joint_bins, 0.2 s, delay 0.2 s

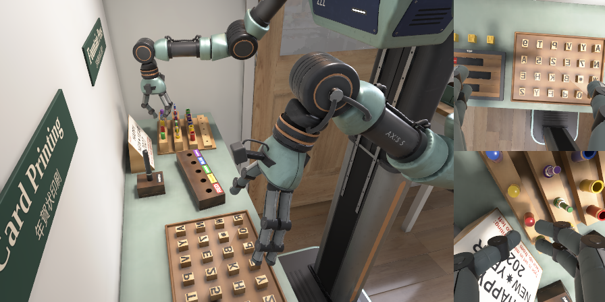R joints 23 24 65 23 -94 -163, 506 -428 123, -7 3 -100, -88 46 8, 15, tips 0 -18 143, 12 14 145, -12 14 145. L joints -11 15 137 13 -103 101, 403 265 268, 37 0 -93, 0 -100 0, 126, tips 0 75 145, 12 -74 147, -12 -74 147. Torso joints 914. Base. Camera 527 576 625, -22 -80 -56, -96 27 0

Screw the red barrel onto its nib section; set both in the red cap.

129 125 118 125 137 125 48 128 128 128 128 128 128 128 128 128 128 128 128 128 128 128 255 128 128 128 128 128 128 128 128 128 128 128 128 128
